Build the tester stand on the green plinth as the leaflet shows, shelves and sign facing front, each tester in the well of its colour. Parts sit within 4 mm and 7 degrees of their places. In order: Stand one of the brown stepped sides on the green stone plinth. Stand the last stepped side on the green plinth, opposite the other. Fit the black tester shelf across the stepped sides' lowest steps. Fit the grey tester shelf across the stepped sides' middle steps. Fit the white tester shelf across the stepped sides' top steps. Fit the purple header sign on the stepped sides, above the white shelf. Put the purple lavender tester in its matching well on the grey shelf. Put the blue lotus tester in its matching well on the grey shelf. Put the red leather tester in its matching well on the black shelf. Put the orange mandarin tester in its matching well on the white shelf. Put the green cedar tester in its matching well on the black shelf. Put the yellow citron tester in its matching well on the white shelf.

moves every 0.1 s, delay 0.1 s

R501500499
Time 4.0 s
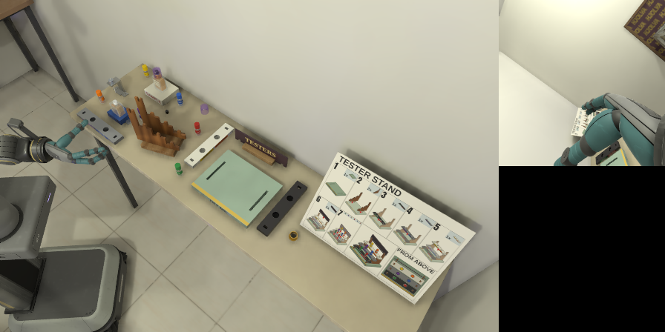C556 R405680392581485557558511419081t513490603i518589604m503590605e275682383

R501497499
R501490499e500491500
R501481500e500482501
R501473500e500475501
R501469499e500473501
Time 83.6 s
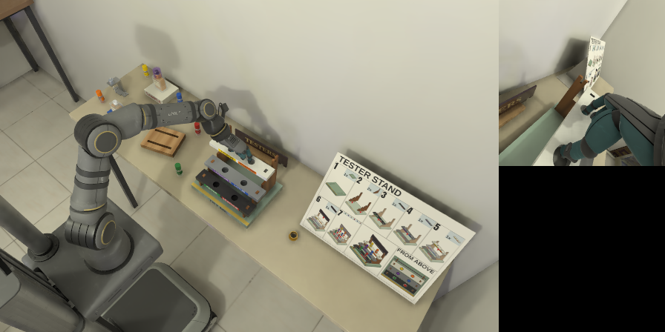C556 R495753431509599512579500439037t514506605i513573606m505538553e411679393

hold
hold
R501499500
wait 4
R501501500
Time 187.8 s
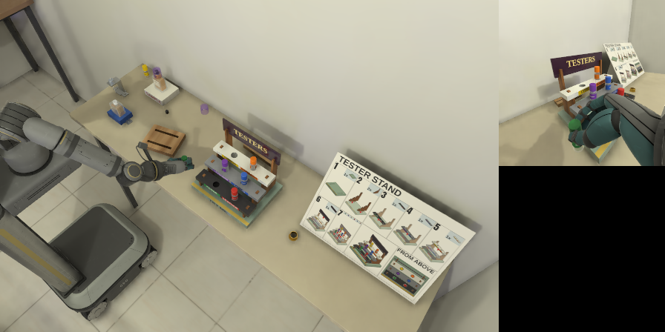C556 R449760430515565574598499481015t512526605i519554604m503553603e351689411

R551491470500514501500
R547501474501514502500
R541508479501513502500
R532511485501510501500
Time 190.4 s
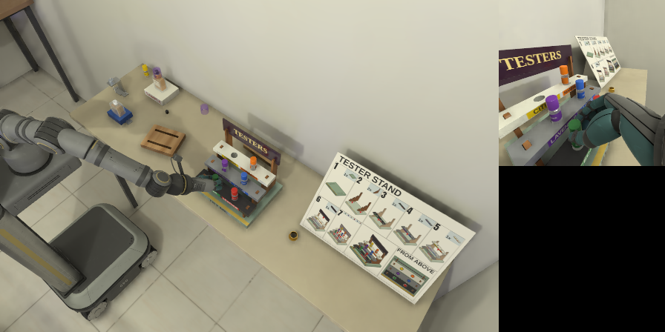C556 R471768418526567569592504461015t512526605i519554604m503553603e365707415

hold
Rt500508498i500496499m500496498
Rt500502500i500499500m500499500
Rt500499500i500501500m500501500
Rt500499500i500502500m500502500
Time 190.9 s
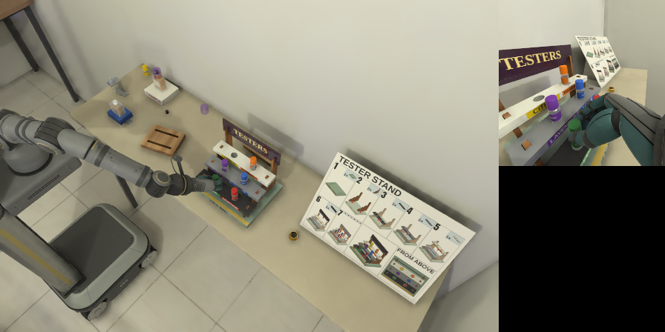C556 R471768418526567569592505461017t512525606i519556605m503553603e365707414

Rt500498500i500502500m500503501
R500500501t500497500i500502500m500503501
Rt500491499i500507500m500508501
Rt500491499i499508501m500509501
Ri499506501m501507501
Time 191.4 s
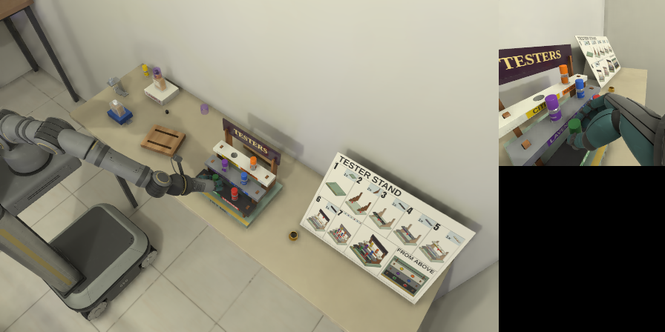C556 R471768418526567569592505461030t512519605i519562605m502560604e365707414

Rt500497499i499501500m501502501
hold
Rt501500500
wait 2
R498494497i500501500m500501500
R497488493
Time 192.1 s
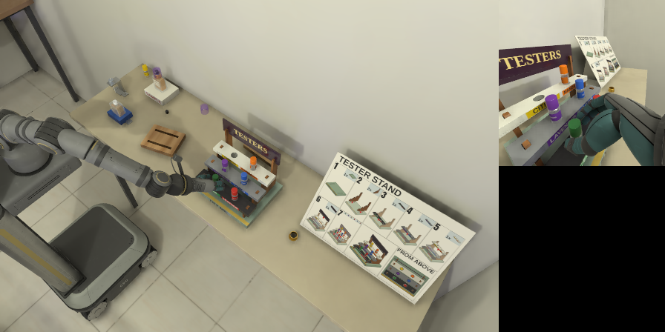C556 R471768418526567569592505461035t513515605i518563605m503562605e365707414

R495481487
R493477484
R488475485500502501500
R483477490499504503500
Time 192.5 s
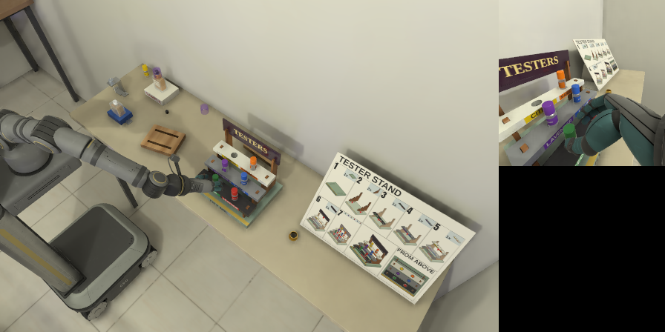C556 R469762413526567569592505461035t513515605i518564605m503563605e362703413

R476484502498506505500
R470492515497508506500
R463500529496509508500
R458505540495509509500
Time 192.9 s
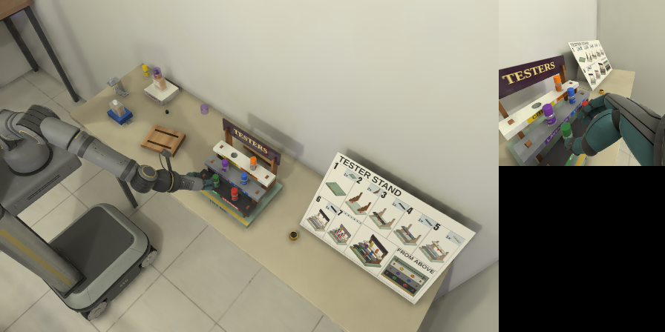C556 R460757415528571565587509452035t513515605i518564605m503563605e355690417

R455507549495509509500
R453507554496508508500
R452506558496507507500
R452505560497506506500
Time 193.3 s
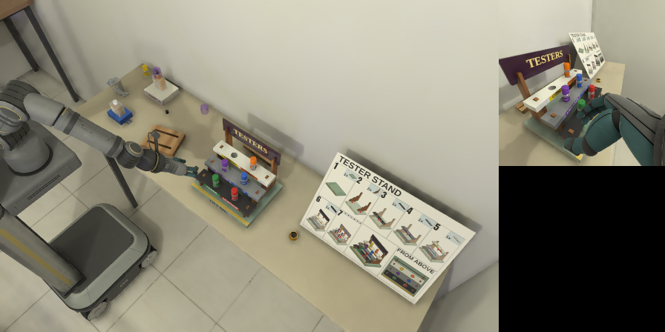C556 R447759430528576559582514444035t513515605i518564605m503563605e345677427

R453504560497506505500
R455503559497505504500
R459502555498504503500
R463502551498503502500e475489530
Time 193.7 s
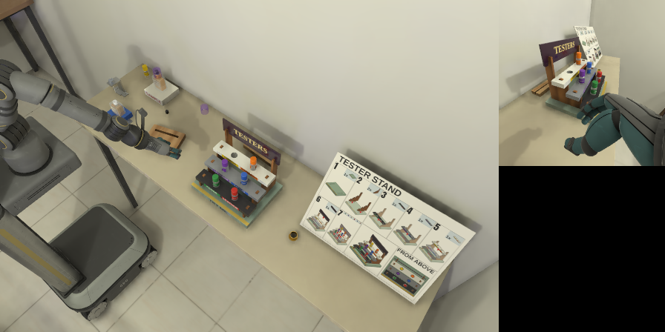C556 R431760450528579554577515438035t513515605i518564605m503563605e335670437

R464501552e476491525
R463500556499502501500
R461499560499502500500
R459499563499502499500
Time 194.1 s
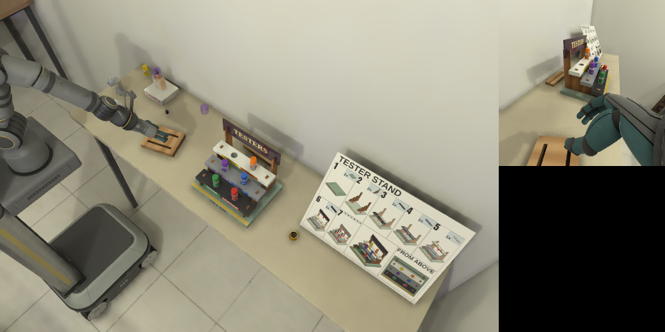C556 R418760468529580552575515435035t513516605i518564605m503563605e327667444

R459499565499501498500
R460498567500500498500
R462498568500500497500
R463498568500499496500
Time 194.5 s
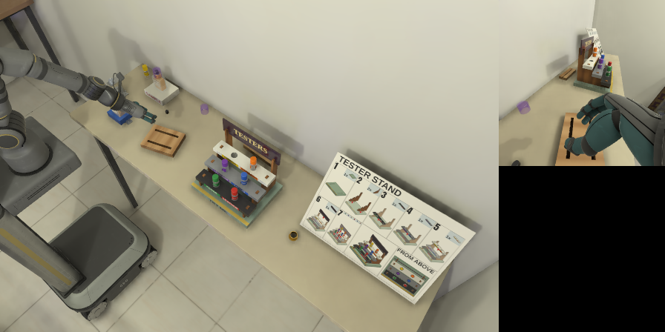C556 R405760489532580551574513434035t513516605i518564605m503563605e323667448

R464498569501499496500
R465498569501499495500
R467499570501499495500
R469500571501498494500
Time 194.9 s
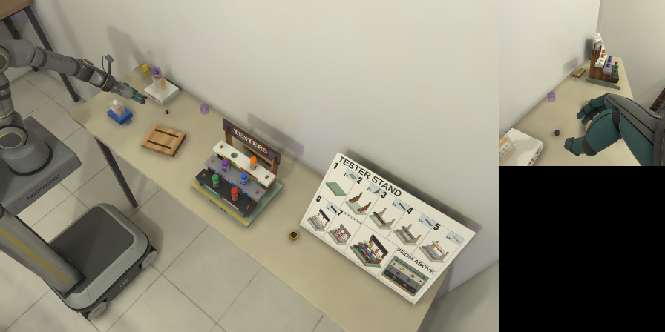C556 R392759513536578551575509434035t513516605i518564605m503563605e326669456

R471502571501498494500
R474503572502498494500
R478507572502498494500
R482510571502498494500
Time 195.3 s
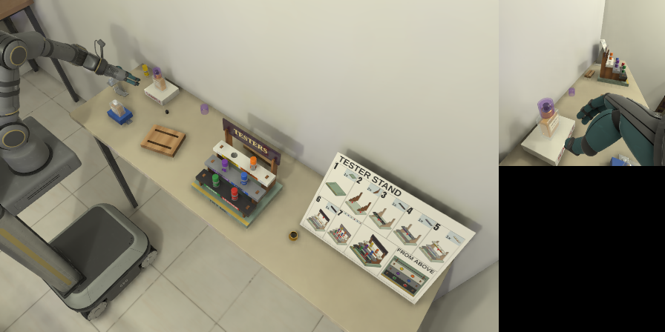C556 R382760540540574553577504436035t513516605i518564605m503563605e331677470

R488516565502499494500
R494519556502499495500
R501521541
R505519528
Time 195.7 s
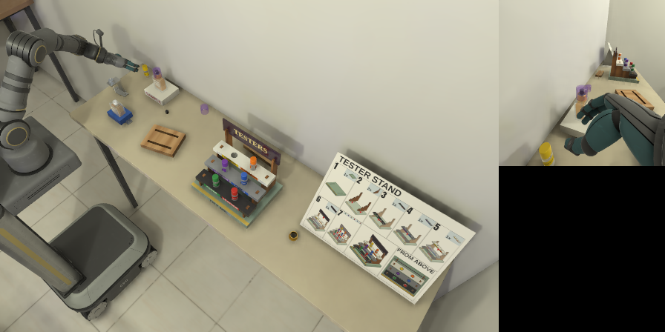C556 R379765558544571554577501437035t513516605i518564605m503563605e333690485

R505513515500499499500
hold
hold
hold
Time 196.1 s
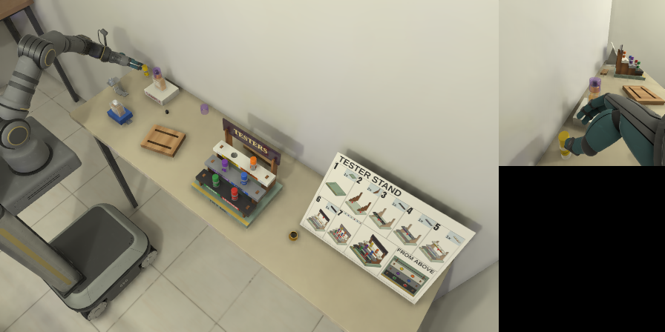C556 R380769564544571555578500437035t513516605i518564605m503563605e334694488

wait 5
R501499499
hold
hold
hold
R503506502
R506513505
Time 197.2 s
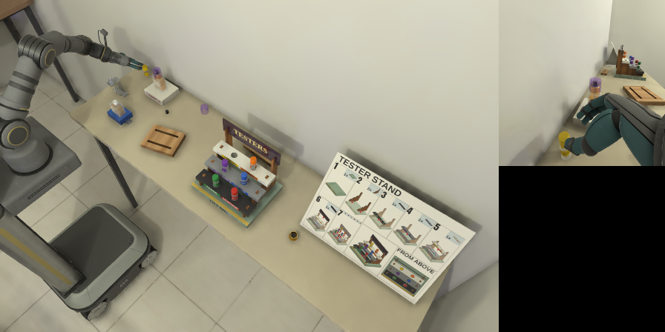C556 R380769564544571555578500437035t513516605i518564605m503563605e334694488

R509520509
R510523511501500500500
R510523511
R509520509
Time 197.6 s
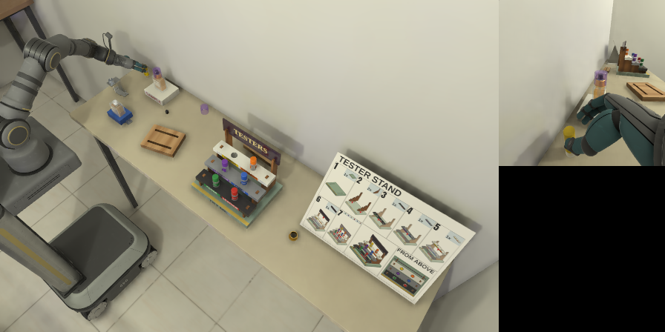C556 R383777567544571555578500437035t513516605i518564605m503563605e335701492

R507513506
hold
hold
hold
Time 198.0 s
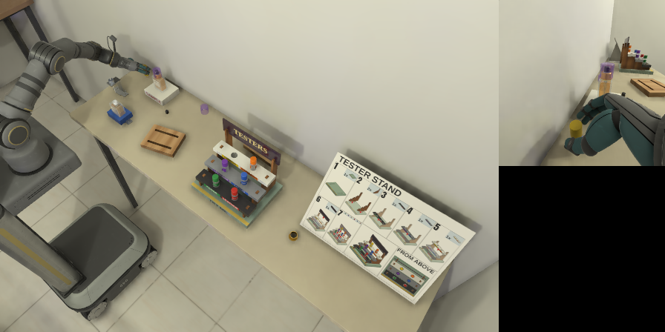C556 R385780569544570555578500437035t513516605i518564605m503563605e335705494

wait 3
Rt500507500i500497501m500497501
Rt500509500i501494500m500493499
Rt500509500m500493498
Rt501509500i500493499m500493498
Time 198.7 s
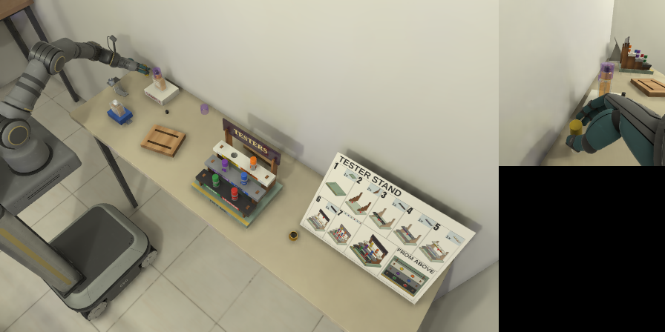C556 R385780569544570555578500437023t513523605i519559605m503558604e335705494

Rt501509499i500493499m500494498
Rt501510499i500494499m500494499
Rt501511497i500493498m500494498
Rt500511497i499493498m500494498
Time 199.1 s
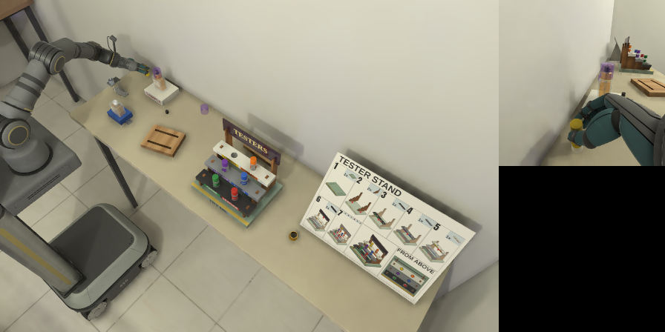C556 R385780569544570555578500437015t514527605i519555605m503554603e335705494

Rt500511497m500494497
Rt499512497
hold
hold
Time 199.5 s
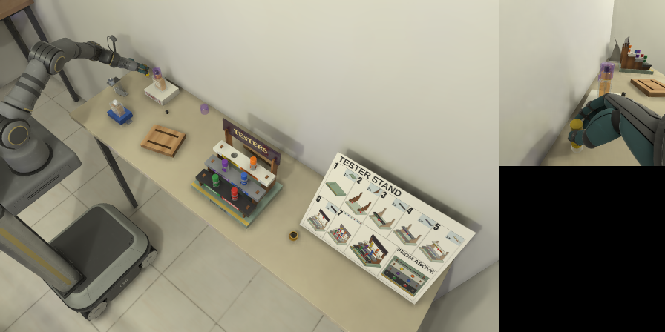C556 R385780569544570555578500437015t513527605i519555605m503553603e335705494

R501494499
R501488499
R501481499
R500476498
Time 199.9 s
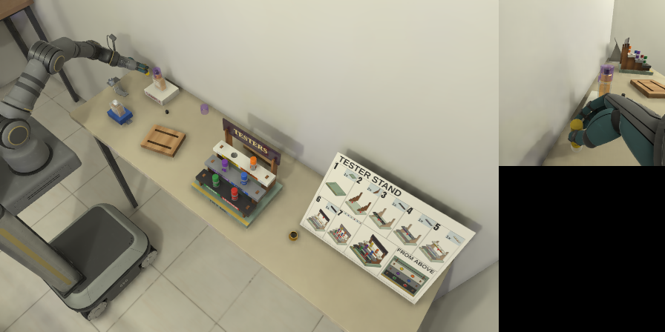C556 R385777569544570555578500437015t512527605i519554605m503553603e335703493

R499470493500501501500
R497464484
R495460468501502501500
R494458453501502502500
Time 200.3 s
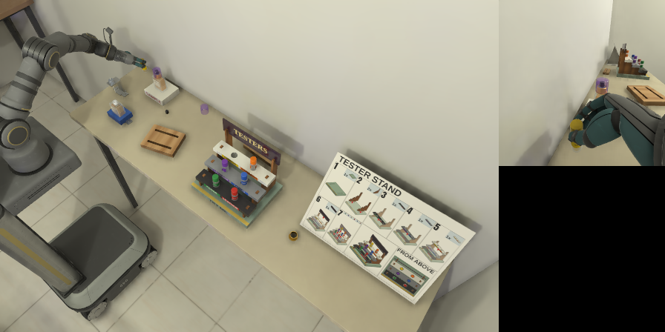C556 R384766564544571555577501437015t512527605i519554605m503553603e335694487

R497459441501502502500
R501460434500502502500
R506463430500502502500
R510466428500502503500
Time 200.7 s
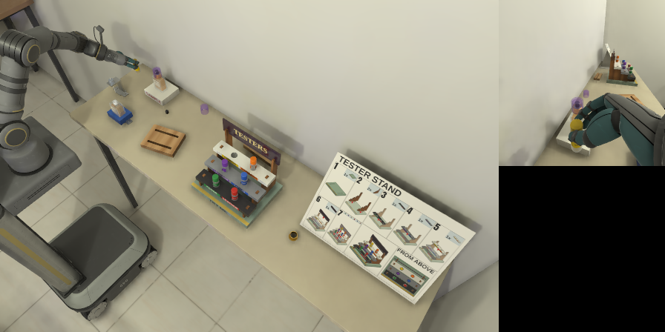C556 R383752544544571555576503435015t512527605i519554605m503553603e330676470

R516469428500502503500
R521471428500502502500
R526474430500503502500
R531476431
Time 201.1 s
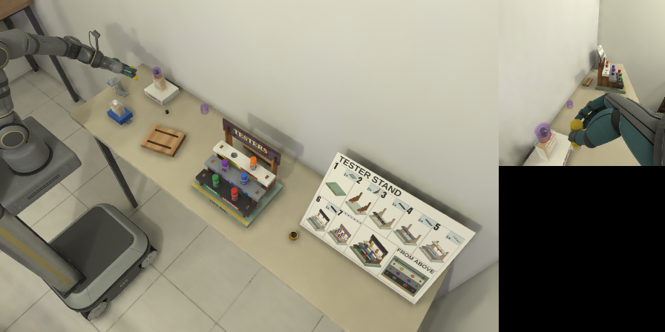C556 R390742520543572555575506434015t512527605i519554605m503553603e319667452

R535478433500503501500
R539480434500503501500
R544483436500503500500
R547486438500503500500
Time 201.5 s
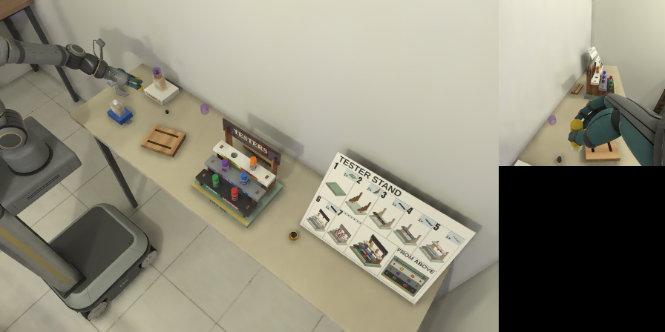C556 R402735497544572554573507432015t512527605i519554605m503553603e310665443

R551488441499503500500
R553490443499504499500
R556494445499504499500
R558496447499504499500
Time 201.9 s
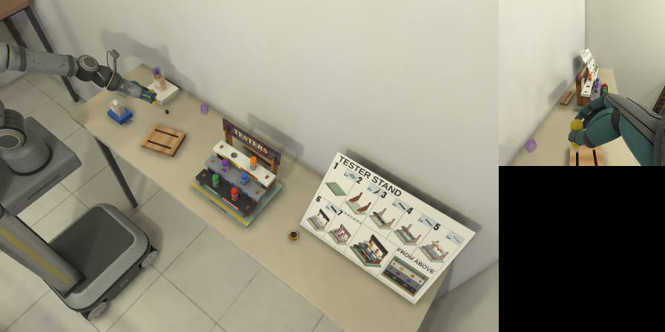C556 R420732478546572552570506429015t512527605i519554605m503553603e314665442

R561499450499504499500
R563501452499504498500
R564504454499504498500
R565507456499504498500
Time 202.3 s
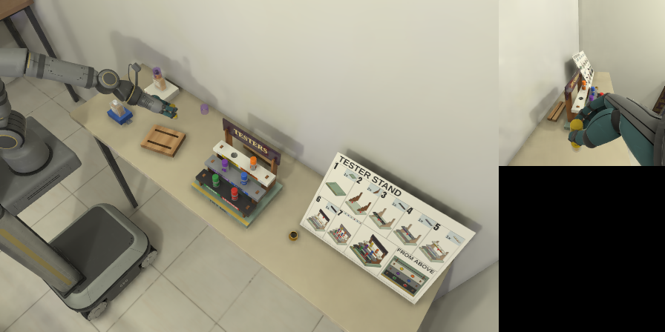C556 R441732462549572549567505426015t512527605i519554605m503553603e328668444

R567509459499504498500
R568512461499504498500
R567515464499505498500
R565518467499505498500
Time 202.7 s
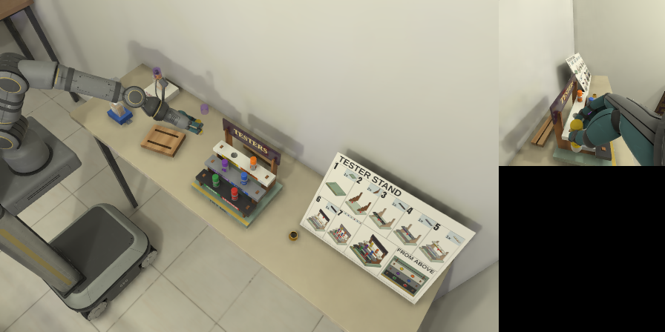C556 R463736448552572545564502423015t512527605i519554605m503553603e347677440

R560519473500504498500
R554520478500503498500
R542519483500503498500
R530517489
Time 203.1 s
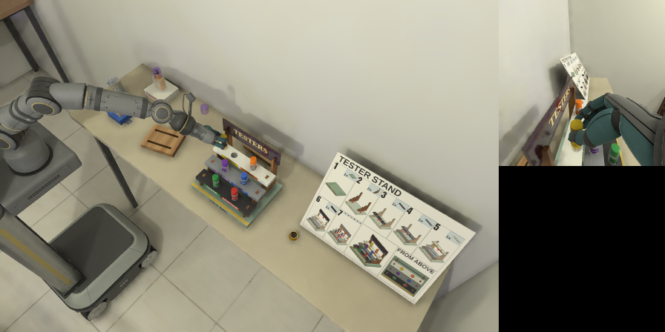C556 R482743439555572543560501420015t512527605i519554605m503553603e362693435

R517511495
hold
hold
hold
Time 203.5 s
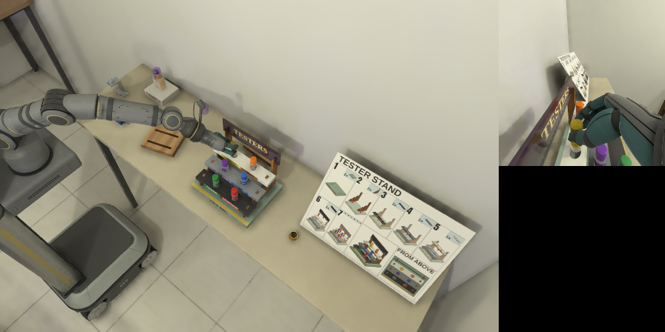C556 R487745437556571542560500420015t512527605i519554604m503553603e366699434

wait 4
R500499501
R500499502
hold
hold
hold
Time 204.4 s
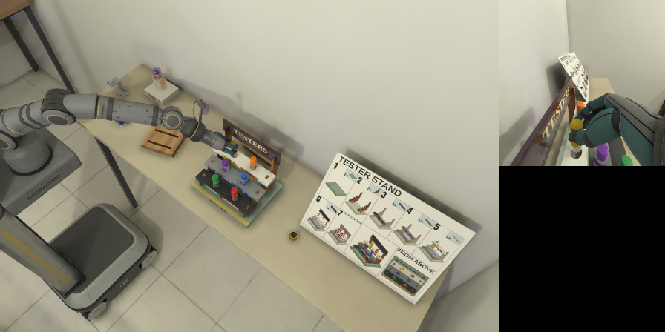C556 R487745438556571542560500420015t512527605i519554605m503553603e366699434

R500500501
R500501503500500501500
R500503504500500502500
R500504504501500503500
R500506503
R500506501
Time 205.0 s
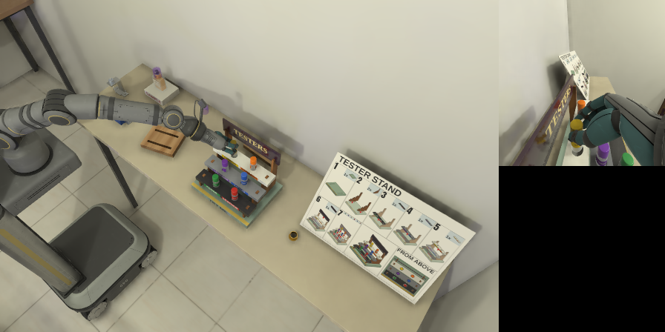C556 R487746439555572542560502420015t512527605i519554605m503553603e367700434

R500507501
R500507501
R500507501
R500508501
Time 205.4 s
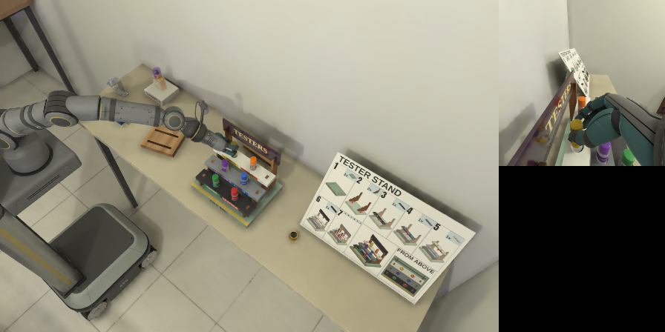C556 R487749439554572543560503420015t512527605i519554604m503553603e367701434

R500509501
R501510501
R501498501
hold
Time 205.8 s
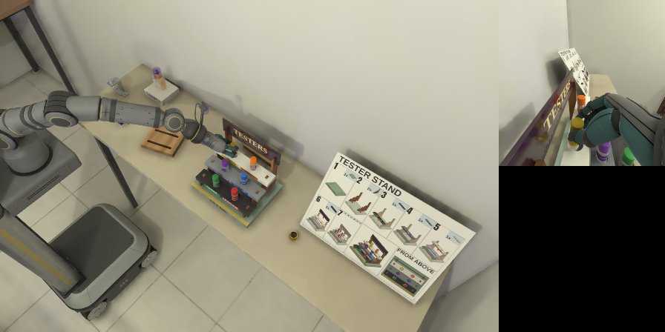C556 R486750439555572543559502420014t513527605i519554604m503553602e367701434

hold
hold
hold
hold
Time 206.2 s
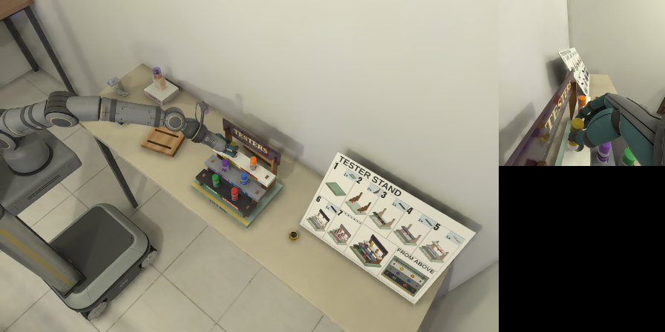C556 R487749439554572543560503420014t512527605i519554604m503553603e367701434

R500496501
R500493501499500500500
R500492501498500501500
R500493501497500502500
R501495501494500504500
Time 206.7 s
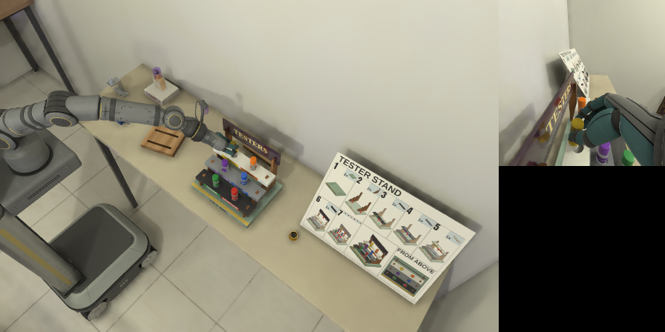C556 R487747439554573542559502420014t512527605i519554604m503553603e367701434

R501496501492500506500
R501497501492500507500
R501498500493500506500
R500498500495500504500
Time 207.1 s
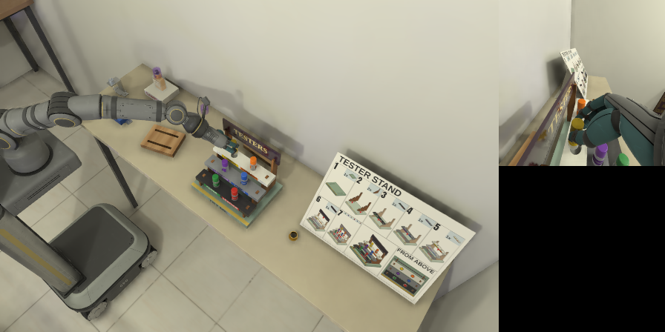C556 R487746439549580535560499420014t512527605i519554604m503553603e369704436

R500499500
hold
hold
hold
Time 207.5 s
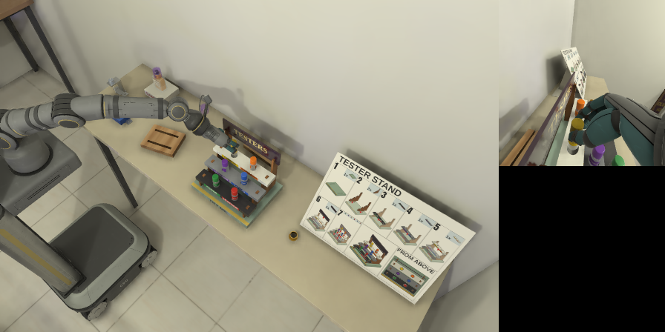C556 R487746439547582533560498420014t512527605i519554604m503553603e369705437

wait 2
R500500500500500501500
R500502500500500502500
R500505500501500503500
R500506500
R500507500
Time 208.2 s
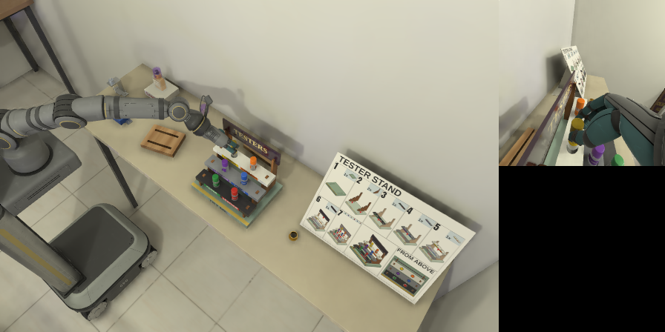C556 R487748439545583533560500420014t512527605i519554604m503553603e370707437

R500506500
R500506500
R500507500
R500507501
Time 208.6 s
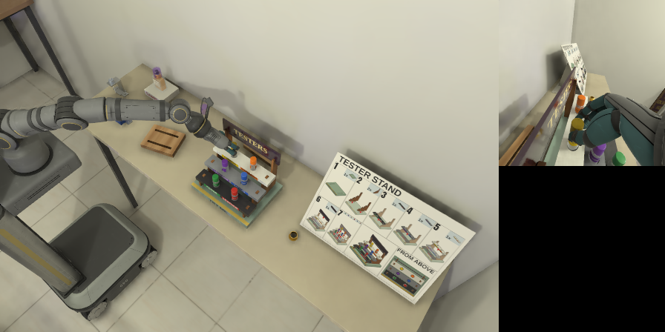C556 R487750439544583533560500420014t512527605i519554604m503553603e370708437

R500507501
R500506501
hold
hold
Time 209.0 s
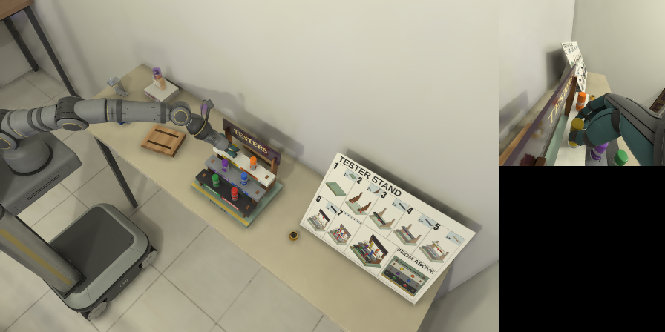C556 R487752439545583534560500420014t512527605i519554604m503553603e371709437

hold
Rt500506499i500497499m500497499
Rt499500500i500499500m500499500
Rt500499500i500501500m500501500
Rt500499500i500502500m500502500
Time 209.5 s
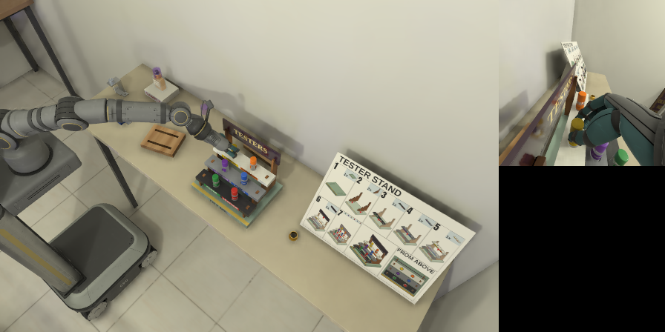C556 R487752439544583533560500420017t512525606i519555605m503554603e371709437

Rt500498500i500503500m500503500
Rt500497499i500503500m500504500
Rt500489499i500509501m500510502
Rt500491499i499507501
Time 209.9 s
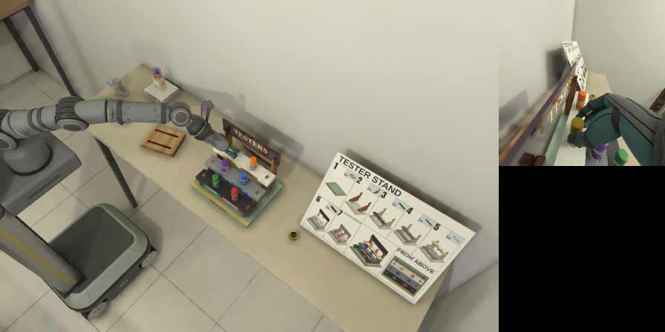C556 R487752439544583533560501420029t512520605i519561605m503560604e371709437

Ri499504501m501506502
Rt500498500i499499500m501500501
hold
hold
R497493499t501496500i500505500m500505500
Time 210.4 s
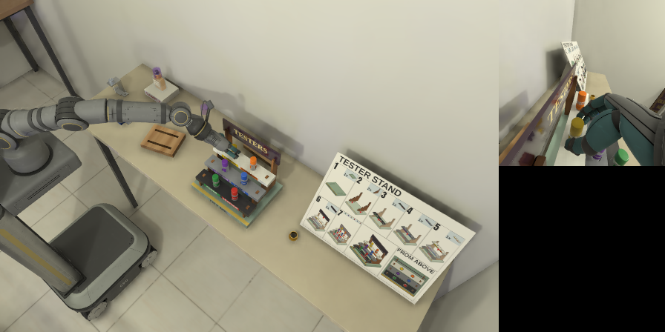C556 R487752439544583533560500420035t512515605i518562605m503563605e371709437

R494486497t501490500i500511500m500511500
R491478494t501485500i500516500m500516500
R489473491499501500500t500483500i500516500m500516500
R485470482499503498500
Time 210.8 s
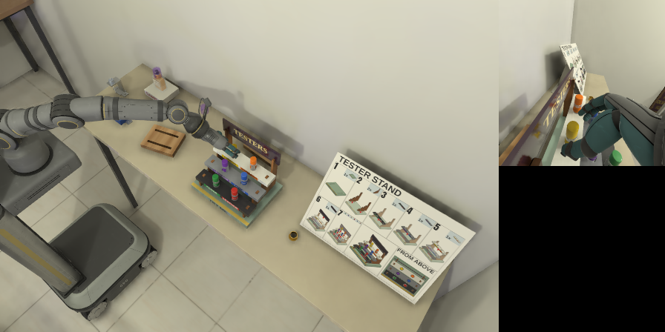C556 R485746437545583533559500419063t513502605i518577606m503577605e368703435

R482470473499505497500
R483472464500508498500
R486475461500510500500
R491480465501509502500
